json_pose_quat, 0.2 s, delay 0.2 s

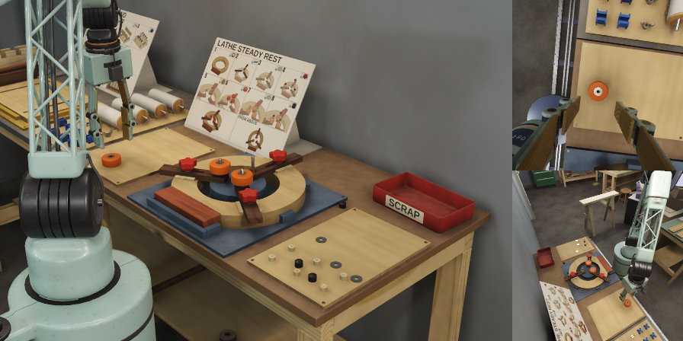R 432 -354 94, -2 0 -100, 0 -100 0, 76. Camera -1154 538 827, 67 -60 -43, -67 -74 -1
{"arm": {"position": [0.432, -0.354, 0.094], "rotation": [0.002, 1.000, -0.001, -0.009], "gripper": 0.076}}

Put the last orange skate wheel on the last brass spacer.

{"arm": {"position": [0.435, -0.354, 0.094], "rotation": [-0.002, 1.000, 0.000, 0.002]}}
